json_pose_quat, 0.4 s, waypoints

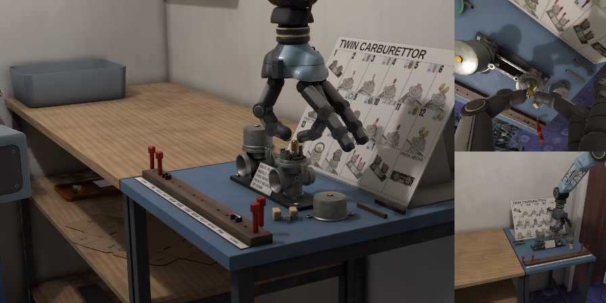R 748 39 917, 0 0 -100, 31 -95 1, 13, tips 0 -19 158, 30 119 161, 0 17 161, -30 120 161. Base. Camera -172 -953 1232, 59 77 -24, 79 -62 -3
{"arm": {"position": [0.748, 0.039, 0.917], "rotation": [0.003, 0.988, 0.157, 0.001], "gripper": 0.013, "thumb": [0.000, -0.019, 0.158], "index": [0.030, 0.119, 0.161], "middle": [0.000, 0.017, 0.161], "ring": [-0.030, 0.120, 0.161]}, "base": [0.000, 0.000, 0.000]}

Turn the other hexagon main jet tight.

{"arm": {"position": [0.749, 0.039, 0.917], "rotation": [-0.001, 0.833, 0.553, 0.001], "index": [0.030, 0.124, 0.157], "ring": [-0.030, 0.124, 0.157]}}
